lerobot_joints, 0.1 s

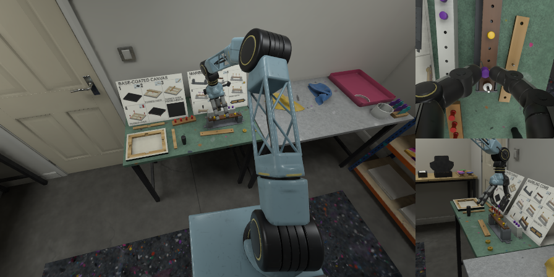R joints 7 58 20 74 -32 59 -162, 859 10 158, -6 -18 -98, -99 -9 8, 8, tips 0 -16 177, 30 111 168, 0 16 179, -30 116 164. Torso joints 607. Camera 14 193 955, 60 -8 -80, -14 -99 0
{"j1.pos": 7.2, "j2.pos": 57.7, "j3.pos": 19.9, "j4.pos": 74.3, "j5.pos": -32.2, "j6.pos": 58.6, "j7.pos": -162.1, "grip.pos": 6, "thumb_x.pos": 0.0, "thumb_y.pos": -16.1, "thumb_z.pos": 176.5, "index_x.pos": 30.3, "index_y.pos": 111.2, "index_z.pos": 167.5, "middle_x.pos": 0.0, "middle_y.pos": 15.7, "middle_z.pos": 179.0, "ring_x.pos": -30.3, "ring_y.pos": 116.3, "ring_z.pos": 164.3, "t1.pos": 607.3}

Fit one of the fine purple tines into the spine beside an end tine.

{"j1.pos": 7.4, "j2.pos": 56.6, "j3.pos": 20.0, "j4.pos": 77.0, "j5.pos": -32.2, "j6.pos": 57.7, "j7.pos": -161.3, "grip.pos": 0, "thumb_x.pos": 0.0, "thumb_y.pos": -11.2, "thumb_z.pos": 174.7, "index_x.pos": 30.3, "index_y.pos": 109.3, "index_z.pos": 168.4, "middle_x.pos": 0.0, "middle_y.pos": 8.6, "middle_z.pos": 176.7, "ring_x.pos": -30.3, "ring_y.pos": 115.1, "ring_z.pos": 164.5, "t1.pos": 607.2}
